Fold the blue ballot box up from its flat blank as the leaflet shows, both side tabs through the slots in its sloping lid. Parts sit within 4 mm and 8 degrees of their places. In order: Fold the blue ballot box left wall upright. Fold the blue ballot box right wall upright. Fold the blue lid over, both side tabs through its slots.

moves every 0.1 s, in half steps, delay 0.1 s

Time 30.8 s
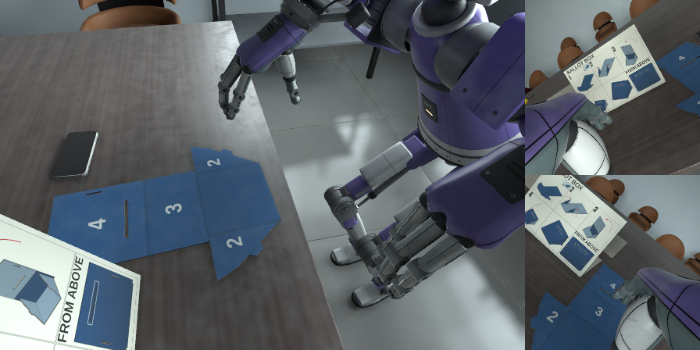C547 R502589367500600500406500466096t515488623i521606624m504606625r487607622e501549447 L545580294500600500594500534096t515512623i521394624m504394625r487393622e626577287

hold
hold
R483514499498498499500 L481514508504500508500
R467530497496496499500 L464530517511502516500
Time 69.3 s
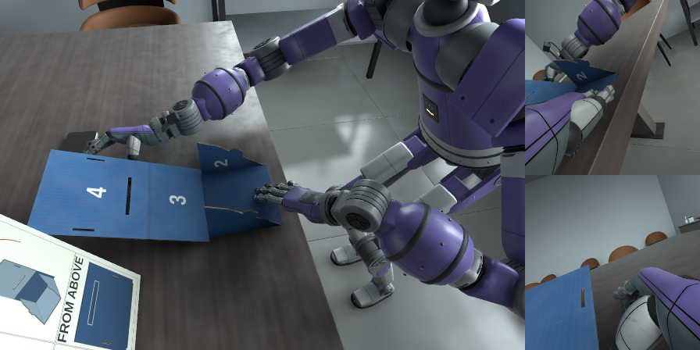C547 R413646381461546421408474530096t515488623i521606624m504606625r488607622e508621463 L522662359488599509577515438030t556396574i527356596m504346601r482356597e610633306

R500496497
R501478496505500494500
R504456495511498486500
R510438497514496478500
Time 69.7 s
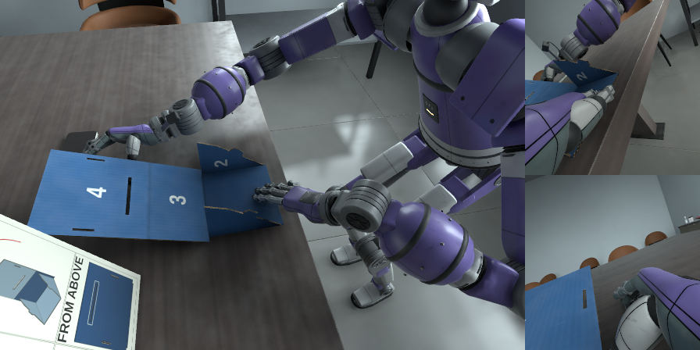C547 R413644381461548421408475530096t515488623i521606624m504606625r488607622e506619464 L521662359488599509577515438030t556396574i527356596m504346601r482355597e610633306

R518430496515496474500t501500500
R525430497517494472500e470398522
R531430496517492472500
R545428497515490471500 Lm500517516
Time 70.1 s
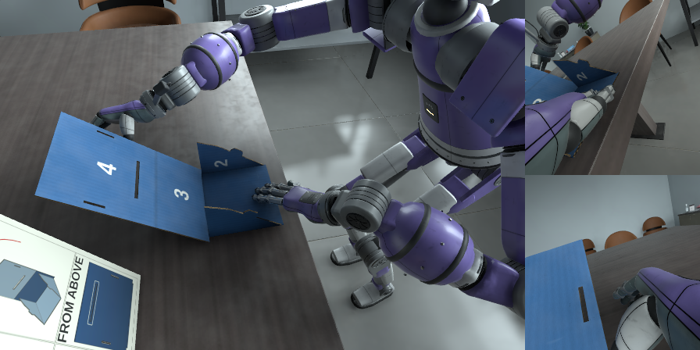C547 R417631380473561426404488526096t515488623i521606624m504606625r488607622e499600469 L521662359488599509577515438030t556396574i527356596m504346601r482355597e610633306

R562434498512486469500t501499500
R575438498510484467500
R581446497509484469500
R579456493507482472500
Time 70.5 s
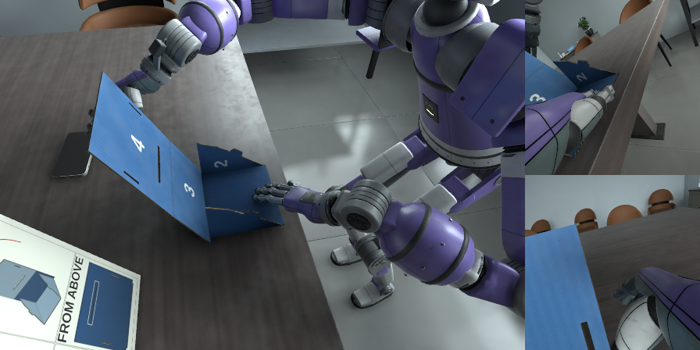C547 R430617380493571430402507517096t515488623i521606624m504606625r488607622e498585474 L522662359487599509577515438030t556396574i527356596m504347602r482355597e610633306

R576464493505480474500e503468512
R572476492504480475500 Lm500516515
R572486492504480475500
R569500490504482478500t500498499
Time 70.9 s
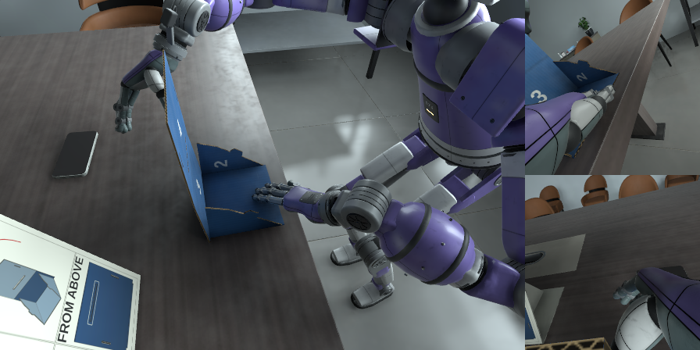C547 R448610379516573434403525505096t516489623i521606624m504606625r488607622e498579477 L521662359487599509577515438030t556396574i527356596m504347602r482355597e610632306

R566508490504482482500 Lm500516514
R560514488505480486500t499496499 Lm500515514
R557518489509480489500t499495498 Lm499516514
R552526485509480492500t498494498e495500486
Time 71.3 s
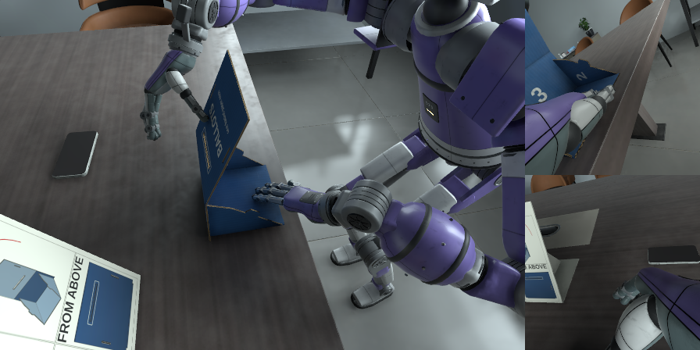C547 R462610378534572439407537493096t517491624i521606624m504606625r488607622e499579478 L522662359487599509577516438030t556396574i527356596m505347602r482355597e610632306

R547536486511480496500e495502486
R539540485511482499500e495504484
R535542487513484503500t497497499 Lm499515514
R530536491513486513500
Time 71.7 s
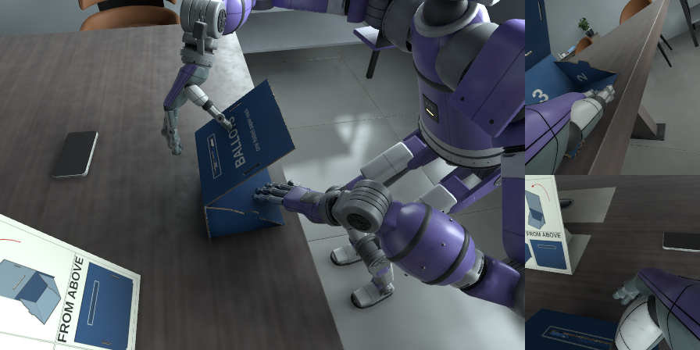C547 R472617375544575451411542483096t516486622i521606624m504606625r488607622e498580475 L522662359487599509577516438029t556396574i527356596m504347603r482355597e610633306

R525532494514490521500t498500500
R521524493514494524500 L502512497m499515514
R516518495514496524500t499501500 L502508497
R512512494512496520500 L504494498496500492500m499514513
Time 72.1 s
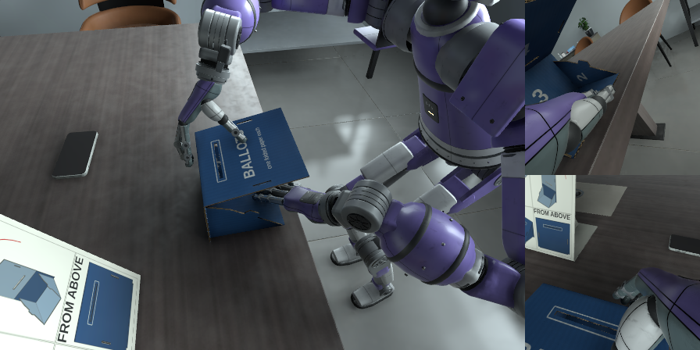C547 R478623374539584462408533480096t514485622i521606624m504606625r488607622e497580472 L522662359487599509577516438030t556396574i527356596m504347602r482355597e610632306

R508510496512496514500t500501500 L507482498499502494500
R505506496511496511500 L515482494500504497500
R504504498511496511500t499502501 L527490485498506496500m501507506
R505506496512498514500t499503501 L550496475498510496500m501504503
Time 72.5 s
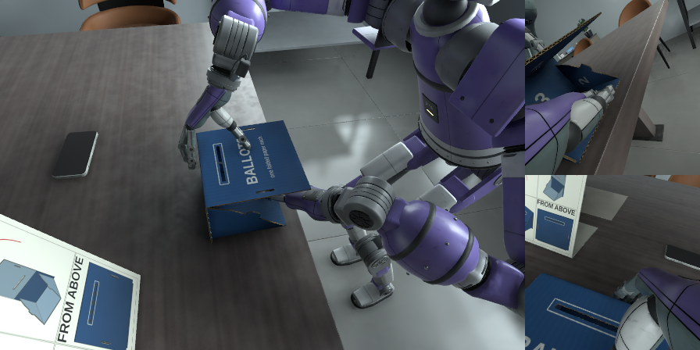C547 R479626374530591471405524480096t515486622i521606624m504606625r488607622e496578469 L523659358488599510576515437025t556396574i527356596m503356612r482355597e610631304

R507508498511498519500 L565498465500514497500m501502501
R507510498508498522500t499503501 L562496457498514499500m501500500
R507512498506498522500 L547496450498512499500m501496497
R504514498503500528500e499496489 L535494439501510498500m500490492e541420471
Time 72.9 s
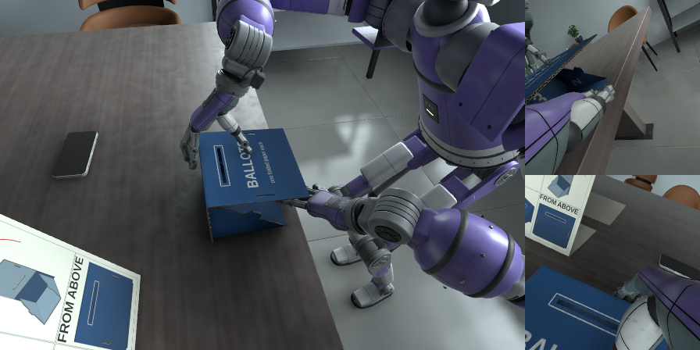C547 R480627374519596478403514480096t515488623i521606624m504606625r488607622e496577466 L535658352490599510571514431024t556396574i527356596m504359613r482355597e621618297

R501516498501500531500 L528490428501508498500m500491491
R501516496499500534500 L526488421501508498500
R500518497499500534500 L523486422498508499500m500498496e521416483
R501516498498500532500 L517488429498506499500e522460497
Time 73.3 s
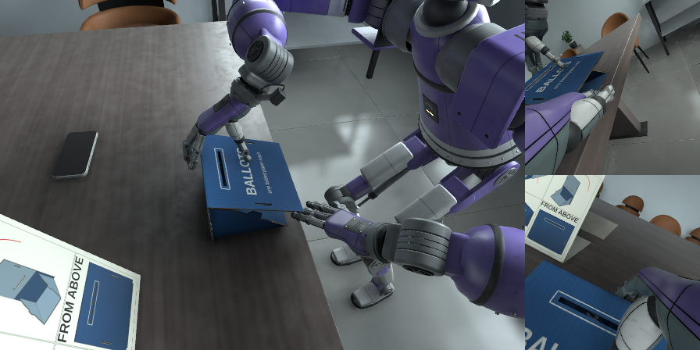C547 R480630373498598480402493480096t515488623i521606624m504606625r488607622e495577463 L541656337490599511566514426028t556396574i527356596m505350607r482355597e629600291

R501512498498500526500 L515490441e523504510
R500512500497500523500 L511494460500502500500e515512509
R498512499497500520500t500499499 L505496481e508504503
R496512499495500519500t501499499
